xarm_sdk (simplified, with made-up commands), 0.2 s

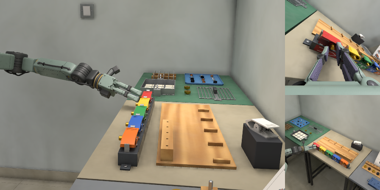R 844 -39 48, 79 -54 -29, -30 -76 57, 22. Base. Camera 584 -1163 350, 24 94 -25, 97 -24 1
arm.set_servo_cartesian([844.1, -38.7, 48.0, 116.8, -50.1, 34.9])
arm.set_gripper_position(155)
base.move(0.0, 0.0, 0.0)

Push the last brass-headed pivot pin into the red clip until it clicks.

arm.set_servo_cartesian([844.2, -38.7, 48.1, 116.9, -50.1, 34.8])
arm.set_gripper_position(170)
